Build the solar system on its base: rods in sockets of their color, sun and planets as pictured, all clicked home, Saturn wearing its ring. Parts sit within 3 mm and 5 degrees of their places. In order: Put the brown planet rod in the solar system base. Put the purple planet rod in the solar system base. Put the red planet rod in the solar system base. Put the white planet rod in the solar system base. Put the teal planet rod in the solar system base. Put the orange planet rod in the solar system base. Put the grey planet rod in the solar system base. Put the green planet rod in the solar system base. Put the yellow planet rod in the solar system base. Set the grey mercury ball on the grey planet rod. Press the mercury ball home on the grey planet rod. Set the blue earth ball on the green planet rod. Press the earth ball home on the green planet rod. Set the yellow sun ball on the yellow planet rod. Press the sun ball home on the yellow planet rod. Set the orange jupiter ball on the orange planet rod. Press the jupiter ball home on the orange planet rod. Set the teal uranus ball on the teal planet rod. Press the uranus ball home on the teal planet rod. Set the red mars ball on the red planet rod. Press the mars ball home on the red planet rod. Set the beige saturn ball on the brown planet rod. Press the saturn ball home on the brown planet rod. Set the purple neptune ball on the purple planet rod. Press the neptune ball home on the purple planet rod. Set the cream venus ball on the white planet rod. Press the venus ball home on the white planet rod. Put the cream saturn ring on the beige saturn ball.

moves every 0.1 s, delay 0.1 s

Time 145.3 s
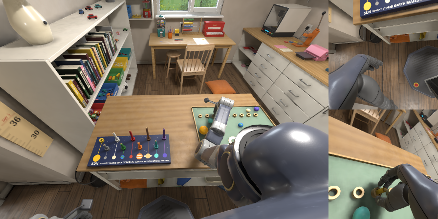C548 R593673395500600500545500589017t515531625i524563626m506563626r490540566l479539559e546628303 L436651242532585458550447432096t515512623i521394624m504394625r487393622l472396602e470628190 E474548

Rt500506499i500494499m500494499
Rt500506500i500494500m500495500
Rt500504500i500496500m500496500
Rt500501500i499500500m501500500
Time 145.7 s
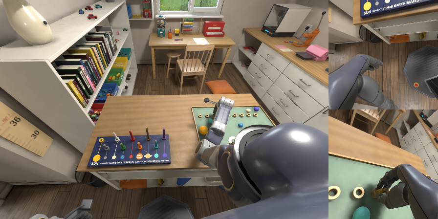C548 R593673395500600500545500589006t515537625i524557626m506557626r490540566l479539559e546628303 L436651242532585458550447432096t515512623i521394624m504394625r487393622l472396602e470628190 E474548

Rt501504498i499499499m500499499r500500498l500500499
Rr500500497l500500497
R500498499t501506498i500496499m500496499
R500491498t500505499r500500497
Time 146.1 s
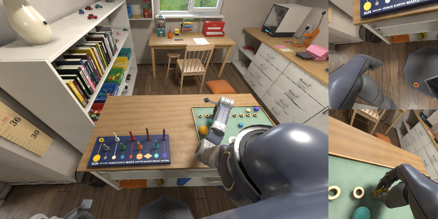C548 R593673395500600500545500589005t515537624i524557625m506557625r490540564l478539558e546628303 L436651242532585457550447432096t515512623i521394624m504394625r487393622l472396602e470628190 E474548

R500483498r500501498l501501498
R500474499
R500467499
R499470499
